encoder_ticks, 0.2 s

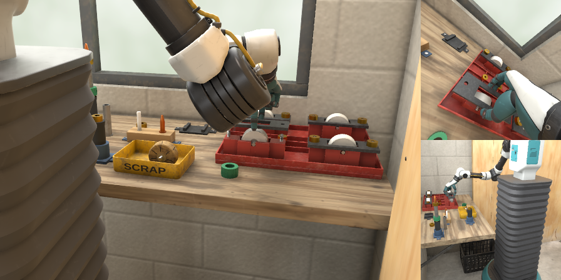R joints -1 37 101 29 -62 14, 451 -424 106, 0 1 -100, 99 -10 0, 53, tips 15 12 124, 23 80 126, 6 80 125, -10 43 56, -22 41 51. Torso joints 447. Base. Camera -547 -434 406, 93 12 -34, 13 -99 1
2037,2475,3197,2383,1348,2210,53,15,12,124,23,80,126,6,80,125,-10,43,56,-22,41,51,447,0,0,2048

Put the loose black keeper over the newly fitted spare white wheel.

2037,2460,3179,2375,1363,2199,38,17,35,121,22,67,124,6,70,123,-10,43,55,-21,41,51,447,0,0,2048
